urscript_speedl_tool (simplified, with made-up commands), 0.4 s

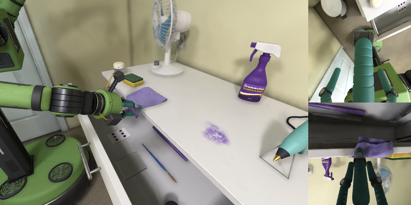R -68 296 445, 56 50 66, -82 43 37, 35. L -350 -46 890, 0 100 0, 56 0 -83, 102. Camera 515, 1 52 85, 100 -3 0

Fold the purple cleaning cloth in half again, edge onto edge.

right: speedl(in_tool([-0.011, 0.013, -0.052, -0.02, 0.05, -0.22]), a=5)
right: rq_move(151)
left: speedl(in_tool([0.000, 0.000, 0.000, 0.00, 0.00, 0.00]), a=5)
left: rq_move(0)
